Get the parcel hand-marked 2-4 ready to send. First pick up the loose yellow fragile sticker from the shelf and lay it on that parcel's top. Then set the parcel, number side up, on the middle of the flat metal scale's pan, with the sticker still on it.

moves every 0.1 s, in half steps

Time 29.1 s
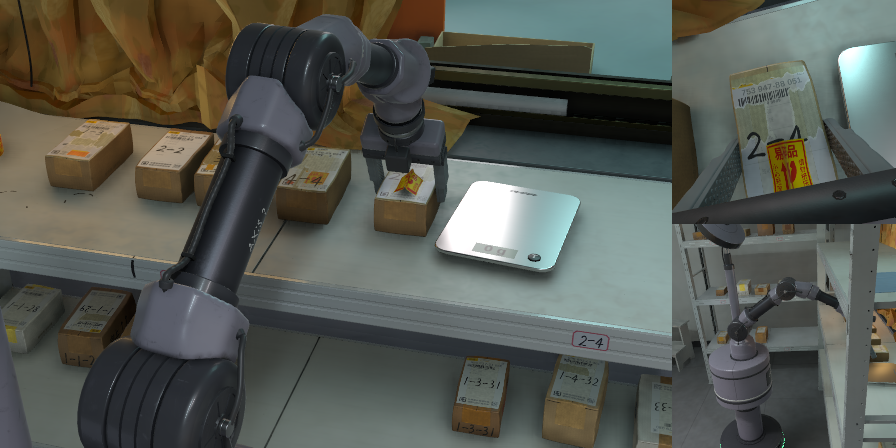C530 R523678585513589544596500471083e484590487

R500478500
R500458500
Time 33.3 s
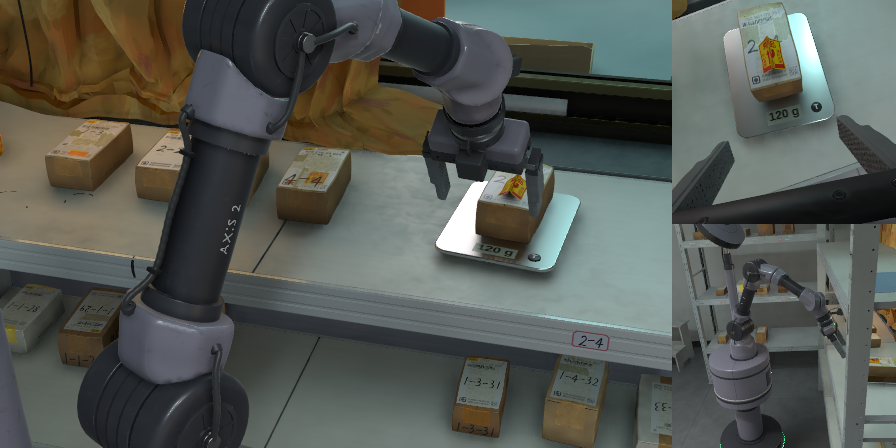C530 R545654536520587545592500460110e481565451

hold
R500500500500500500500
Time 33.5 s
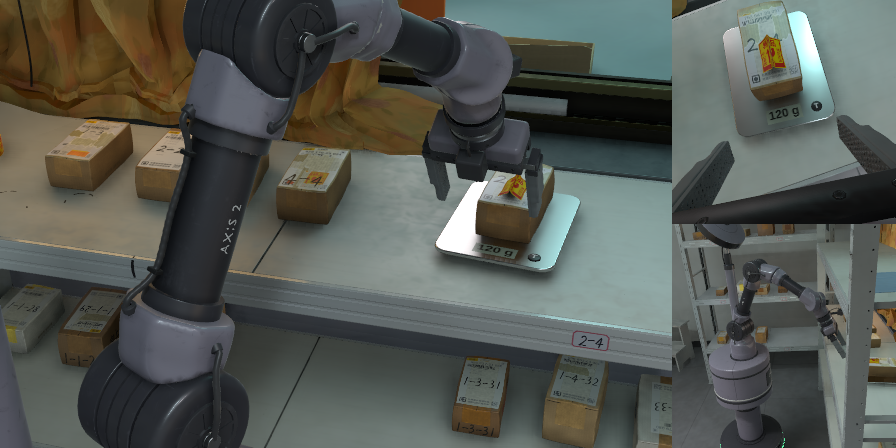C530 R545654536520587544592500460110e481565451

hold
hold
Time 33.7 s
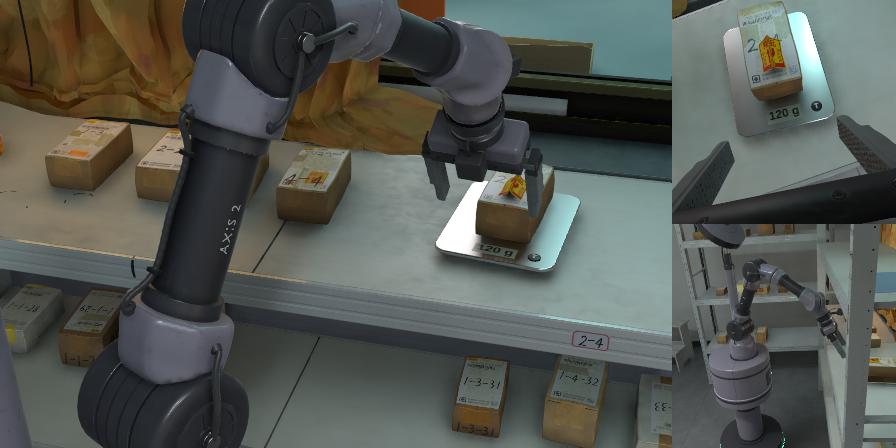C530 R545654535520587545592500460110e481565451

hold
hold
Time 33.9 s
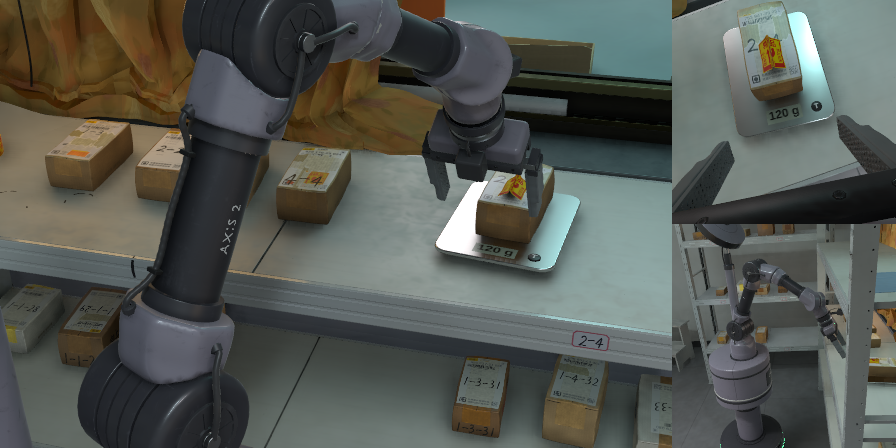C530 R545654536520587545592500460110e481565451

hold
hold
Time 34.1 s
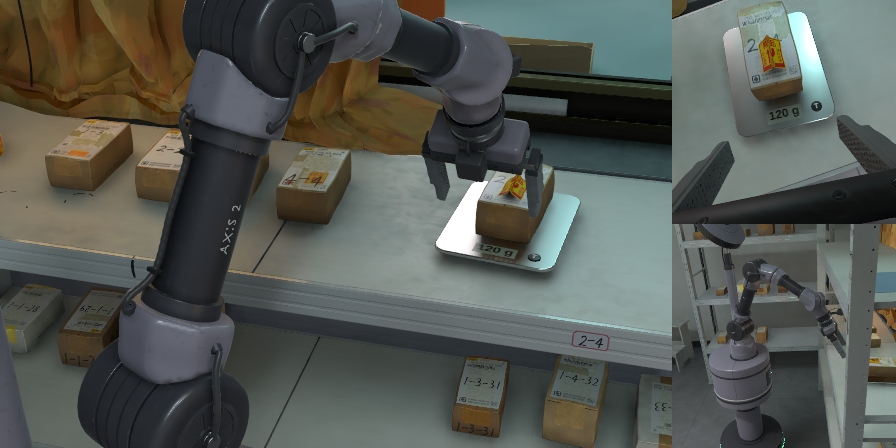C530 R545654536520587545592500460110e481565451

hold
hold
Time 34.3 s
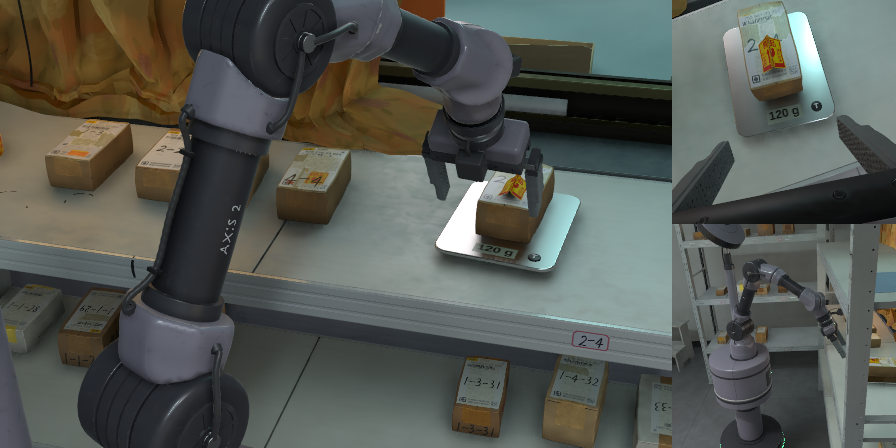C530 R545654536520587545592500460110e481565451

done
